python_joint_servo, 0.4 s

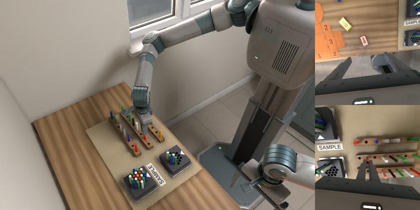R joints 56 41 -74 94 64 -84 62, 597 -260 104, -1 0 -100, -20 -98 0, 11. L joints 76 55 -83 117 -99 90 -119, 529 294 272, 0 0 -100, 0 -100 0, 128. Torso joints 945. Base. Camera 944 355 1049, -39 -56 -73, -82 58 -1
right.servo_j([0.970, 0.717, -1.290, 1.634, 1.123, -1.475, 1.082])
right.gripper.move(0.011)
left.servo_j([1.328, 0.966, -1.446, 2.041, -1.728, 1.564, -2.074])
left.gripper.move(0.128)
torso.move(0.945)
base.move(0.000, 0.000, 0.000)

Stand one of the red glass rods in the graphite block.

right.servo_j([1.057, 0.740, -1.243, 1.745, 1.203, -1.606, 1.144])
right.gripper.move(0.000)
